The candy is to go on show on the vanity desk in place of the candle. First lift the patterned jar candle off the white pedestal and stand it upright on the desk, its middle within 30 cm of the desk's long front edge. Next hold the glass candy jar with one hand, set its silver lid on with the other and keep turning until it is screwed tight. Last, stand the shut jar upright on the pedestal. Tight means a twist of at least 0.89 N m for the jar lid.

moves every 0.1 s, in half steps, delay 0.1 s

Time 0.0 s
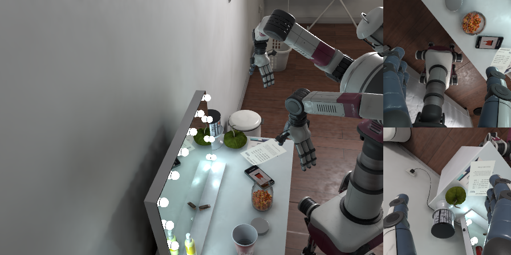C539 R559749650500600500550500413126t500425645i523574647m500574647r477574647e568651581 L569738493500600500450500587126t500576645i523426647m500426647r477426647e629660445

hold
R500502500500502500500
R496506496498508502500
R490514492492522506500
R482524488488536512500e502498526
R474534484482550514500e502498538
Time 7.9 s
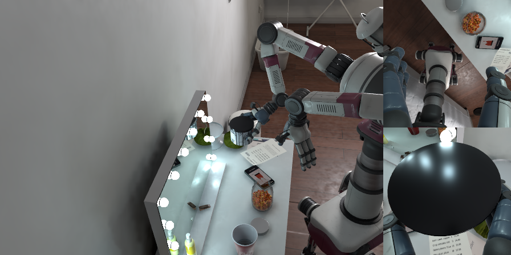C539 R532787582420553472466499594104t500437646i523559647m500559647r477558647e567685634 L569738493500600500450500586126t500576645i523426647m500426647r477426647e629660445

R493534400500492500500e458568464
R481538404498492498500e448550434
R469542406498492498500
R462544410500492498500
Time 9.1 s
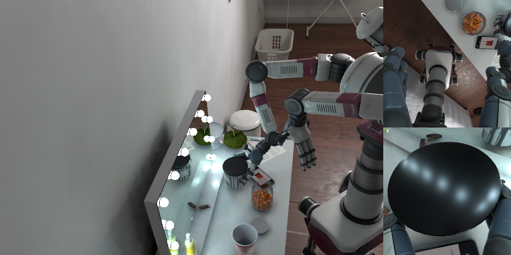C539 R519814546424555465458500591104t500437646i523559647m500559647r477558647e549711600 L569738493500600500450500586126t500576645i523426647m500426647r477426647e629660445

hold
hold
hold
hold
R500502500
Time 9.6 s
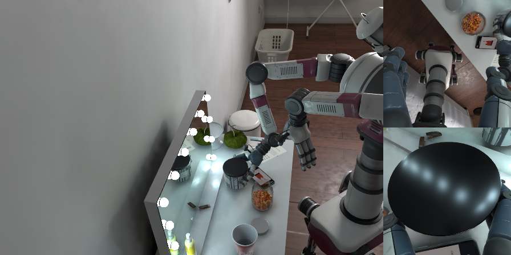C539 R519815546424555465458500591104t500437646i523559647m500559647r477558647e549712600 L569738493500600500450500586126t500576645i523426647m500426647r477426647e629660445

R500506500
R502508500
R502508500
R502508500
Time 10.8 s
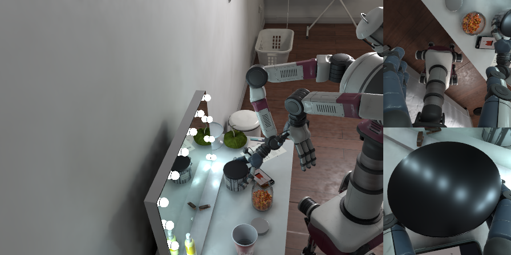C539 R519819546424555465458500591104t500437646i523559647m500559647r477558647e549716598 L569739493500600500450500586126t500576645i523426647m500426647r477426647e629660445

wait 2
R500500500
R500502500
R500502500500500500500
hold
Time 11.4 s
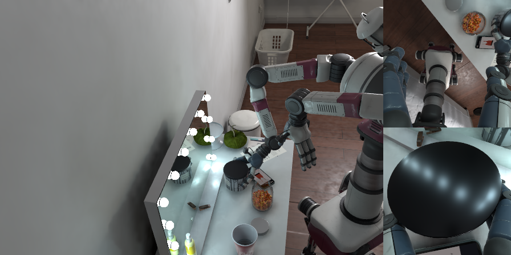C539 R519819546424555465458500591104t500437646i523559647m500559647r477558647e549716598 L569738493500600500450500586126t500576645i523426647m500426647r477426647e629660445

hold
R500498500500500500500
hold
hold
hold
R502496500
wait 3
R498502500t500529501i500483501m500483501r500484501 L502510500496506506500
R498504500t500508502i500495501m500495501r500495501 L504526498492512514500
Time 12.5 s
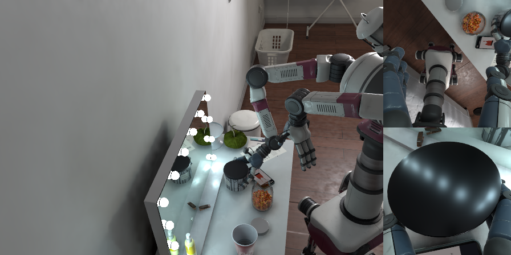C539 R519819546424555465458500591104t500437646i523559647m500559647r477558647e549716598 L569738493500600500450500586126t500576645i523426647m500426647r477426647e629660445

R500504502500500498500t500499500i500501500m500501500r500501500 L508548496486524528500
R502504502t500498500i500502500m500502500r500502500 L508566492484532540500
R506496502t500498500i500504500m500503500r500503500 L510572494486536544500
R508488504t500497500i500505500m500505500r500505500 L510568496488536544500e514462534
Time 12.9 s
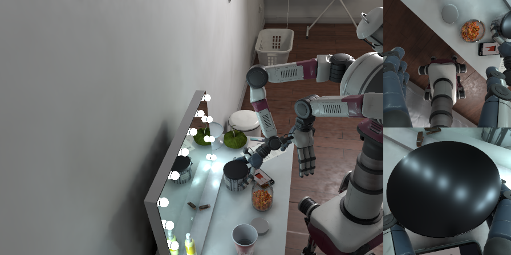C539 R519819546424555465458500591109t500434645i523560647m500561647r477559647e549716598 L570748492481598492464500593126t500576645i523426647m500426647r477426647e631657445

R508482504t500489500i500509501m500509501r500513500 L510566494490534544500e508454566
R508474504502498498500i500509500m500509500 L512562492492532540500e496478552
R508464502502496496500t500494500i500508500m500507500r500508500 L514560492496530534500e480528490
R510460500502494494500 L510558492500528534500e472572436
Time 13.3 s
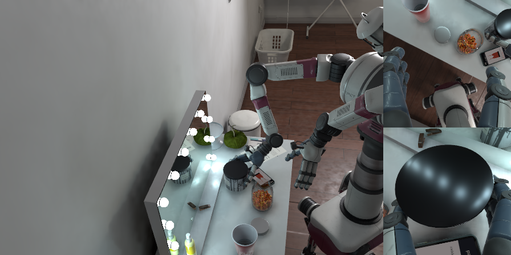C539 R521816547425556465458500591126t500425645i523570647m500571647r477572647e549713600 L571762491450586494488501599126t500576645i523426647m500426647r477426647e632651454

R510458500504492492500t500501500 L506556492502526536500e472602412
R510442500508482486500 L506564494504530542500
R508426498512474480500 L506572492506536548500
R508420490518466474500 L508580490510538552500
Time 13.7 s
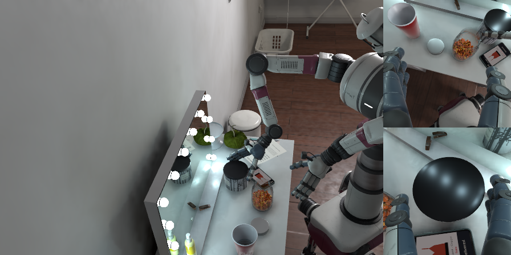C539 R523806547431562461451500587126t500425646i523574647m500574647r477574647e551701606 L572774489430571507510500600126t500576645i523426647m500426647r477426647e627671438

R504422482524458472500 L508582486516538552500
R500424480526452470500 L508584486518540552500
R496432476530444472500 L508586484520538550500e562660444
R496444468534434476500 L508586482522538548500e550642476
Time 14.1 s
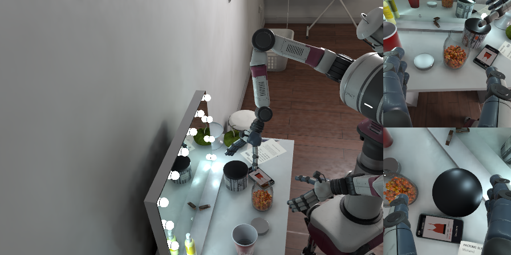C539 R525788543461581456425500566126t500424645i523574647m500574647r477574647e559668603 L573792488415535538541499591126t500576645i523426647m500426647r477426647e636715415

R494464460536426482500 L510572486520532538500
R494482454536422486500 L508552490514524524500
R496490450534420492500 L502526496508512512500
R498494450532420496500
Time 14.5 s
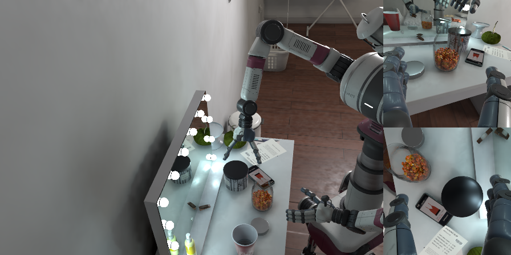C539 R525782535494594466401499517126t500424645i523574647m500574647r477574647e560662586 L575804486419510558559500581126t500576645i523426647m500426647r477426647e640731416

R500494450530420502500
R500494450530420508500e500512420
R502496450526420512500
R504496450522420512500
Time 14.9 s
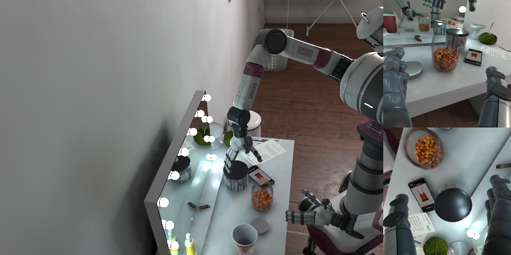C539 R525781526505599485406500466126t500424645i523574647m500574647r477574647e559664573 L575805486420509559559500581126t500576645i523426647m500426647r477426647e640731416

R506498454516420512500
R508500456508418510500
R510502458504418506500
R510502458502416502500
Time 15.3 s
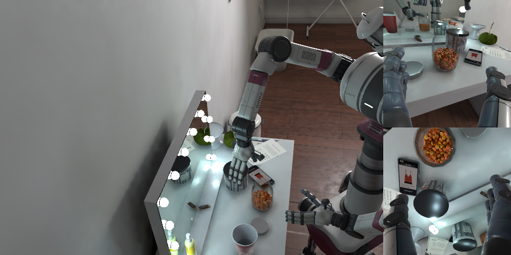C539 R526781517501600499442500418126t500424645i523574647m500574647r477574647e560666562 L575805486419509559559500581126t500576645i523426647m500426647r477426647e640731416

R510502458500416500500
R510504460500416500500
R508504460500416500500e488528500
R510504460500416500500
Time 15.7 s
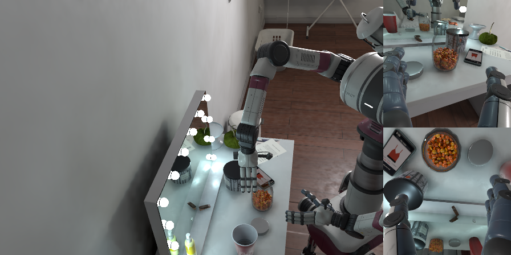C539 R528781508500600500501500400126t500424645i523574647m500574647r477574647e559671560 L575805486419509559559500581126t500576645i523426647m500426647r477426647e640731416

R510504460498416500500
R512504458498414500500
R512504458500414500500
R510504460500416502500
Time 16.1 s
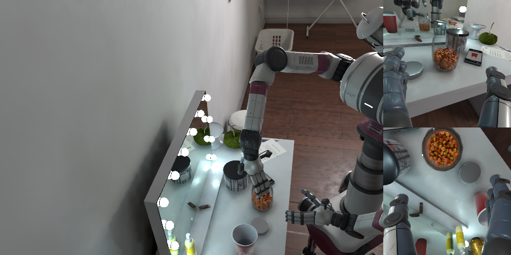C539 R530782499500600500559500419126t500424645i523574647m500574647r477574647e556677558 L575805486419509559559500581126t500576645i523426647m500426647r477426647e640731416

R510504460500416502500
R510506460500416500500e496532486
R510510458500414500500e496538480
R510516460500414500500e498538480
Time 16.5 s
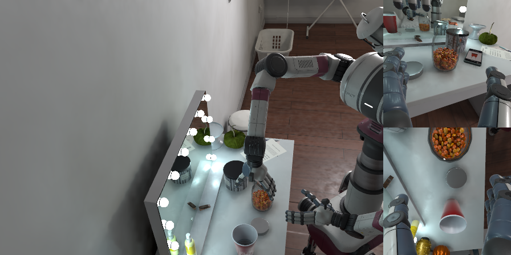C539 R533783490500600500597500477126t500424645i523574647m500574647r477574647e556685553 L575805486419509559559500581126t500576645i523426647m500426647r477426647e640731416

R510518462500422500500
R510518468498432500500
R508516476498448500500 L500502500
R504512484500466502500
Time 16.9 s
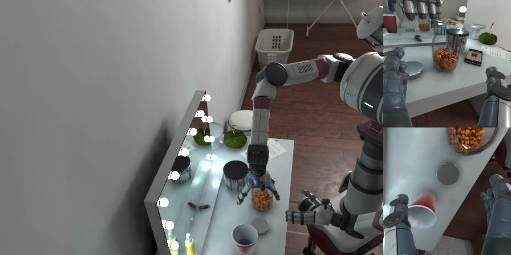C539 R535787482501600500595499531126t500424645i523574647m500574647r477574647e556692549 L575805486419509559559500581126t500576645i523426647m500426647r477426647e640731417

R502506492500482502500
hold
R500500498
hold
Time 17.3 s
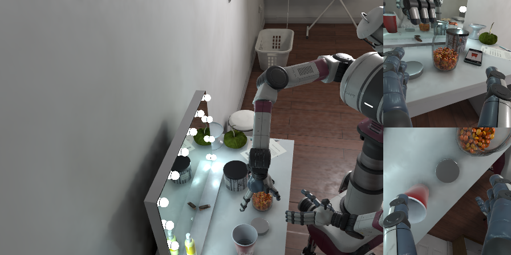C539 R535788480500600500591500542126t500424645i523574647m500574647r477574647e556692548 L575805486419509559559500581126t500576645i523426647m500426647r477426647e640731417

hold
R500510500t500506500i500494500m500494500r500494500
R500522500t500512500i500488500m500488500r500488500
R502540500
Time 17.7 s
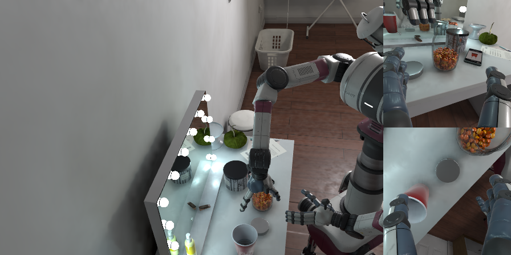C539 R535789480500600500591500542124t500428646i523570648m500570647r477570647e556694547 L575805486419509559559500581126t500576645i523426647m500426647r477426647e640731417

R502554498i500501499m500501499r500501499
R500568498t500507502i500498501m500498501r500498501
R500574500t500498499i500498499m500498499r500498499
R500576500t500500499
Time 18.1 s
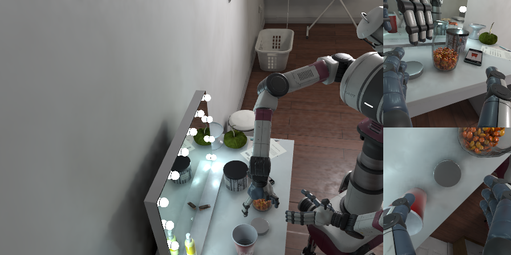C539 R536801480500600500591500542109t500437646i523564648m500564647r477564647e557703544 L575805486419509559559500581126t500576645i523426647m500426647r477426647e640731417

R500574500t500501498i500498499m500497499r500497499e506558490
R500568500t500509501i500496501m500496501r500496501
R500558500t500525502i500488502m500488502r500488502
R500540500t500502500i500498500m500498500r500497500
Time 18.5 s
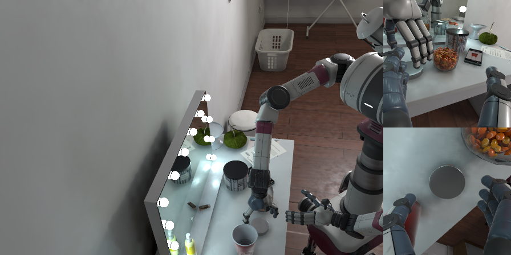C539 R536816480500600500591500542100t500441646i523559647m500559647r477559647e559714541 L575805486419509559559500581126t500576645i523426647m500426647r477426647e640731416

R500524500t500494499i500503499m500503499r500503499
R500512500t500488498
L500500500
hold
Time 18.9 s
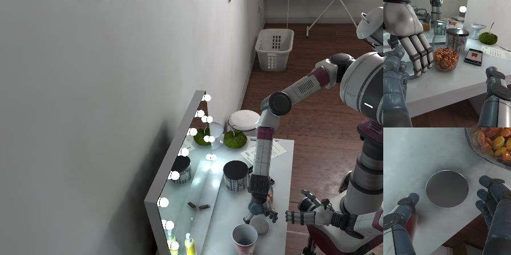C539 R536821480500600500591500542101t500440646i523559647m500559647r477559647e560717540 L575805486419509559559500581126t500576645i523426647m500426647r477426647e640731416

hold
R500506500t500507500i500495500m500495500r500495500
R500516500t500506500
R502522500i500495500m500495500r500495500
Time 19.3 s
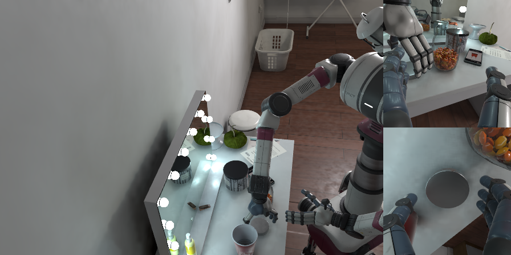C539 R536823480500600500591500542095t500443645i523557647m500556647r477556646e560718540 L575805486419509559559500581126t500576645i523426647m500426647r477426647e640731416

R502522500i500495500m500495500r500495500
R500518500i500495500m500495500r500495500
R500514500t500502500i500495500m500495500r500495500
Rt500503500i500495500m500495500r500495500
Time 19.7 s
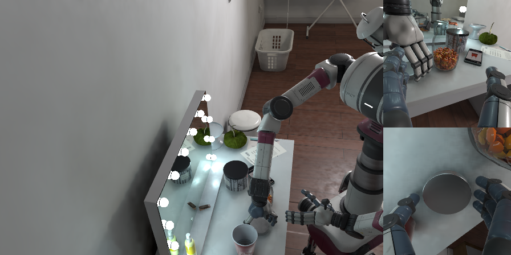C539 R536827480500600500591500542088t500445645i523551647m500551646r477551646e561722539 L575805486419509559559500581126t500576645i523426647m500426647r477426647e640731416

Rt500504500i500495500m500495500r500495500
Rt500504500i500495500m500495500r500495500
Rt500504500i500495500m500495500r500495500
Rt500504500i500495500m500495500r500495500
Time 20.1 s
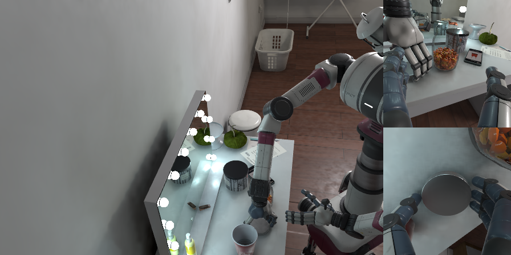C539 R536827480500600500591500542080t500448645i523546647m500546646r477546646e561722539 L575805486419509559559500581126t500576645i523426647m500426647r477426647e640731416

Rt500504500i500495500m500495500r500495500
Rt500499500i500495500m500499500r500495500
Ri500495500r500495500
Ri500495500r500495500
